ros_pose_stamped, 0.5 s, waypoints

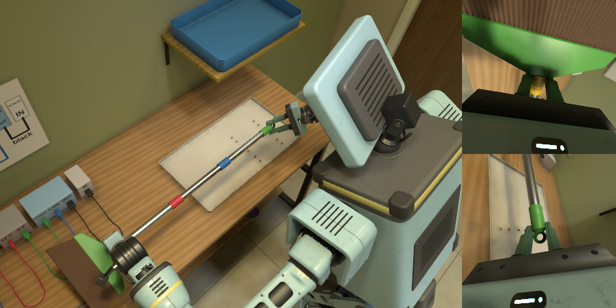R 493 -90 161, 57 69 -45, 62 0 79, 26. L 489 594 165, 54 -3 -84, 84 1 54, 26. Base. Camera -15 726 1285, 38 -45 -81, -71 -71 6
right_pose: {position: {x: 0.4929, y: -0.0900, z: 0.1609}, orientation: {x: 0.476, y: 0.705, z: 0.523, w: 0.050}}
right_gripper: {position: 0.0257}
left_pose: {position: {x: 0.4887, y: 0.5944, z: 0.1648}, orientation: {x: 0.678, y: 0.678, z: 0.187, w: 0.211}}
left_gripper: {position: 0.0258}
base: {forward: 0.0000, left: 0.0000, turn_left: 0.000}

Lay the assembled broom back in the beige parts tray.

right_pose: {position: {x: 0.4907, y: -0.0712, z: 0.1621}, orientation: {x: 0.470, y: 0.704, z: 0.531, w: 0.040}}
right_gripper: {position: 0.0000}
left_pose: {position: {x: 0.4885, y: 0.5855, z: 0.1646}, orientation: {x: 0.679, y: 0.678, z: 0.180, w: 0.219}}
left_gripper: {position: 0.0000}
base: {forward: 0.0000, left: 0.0001, turn_left: 0.000}
